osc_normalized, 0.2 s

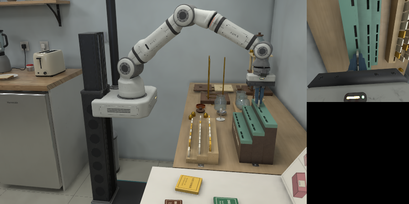R 688 -180 195, 0 0 -100, -100 0 0, 5. Base. Camera 445 -1396 577, -18 93 -31, 98 18 -3

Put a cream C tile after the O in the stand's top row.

[0.002, 0.000, -0.003, 0.000, 0.000, 0.000, 0.67, 0.000, 0.000, 0.000]
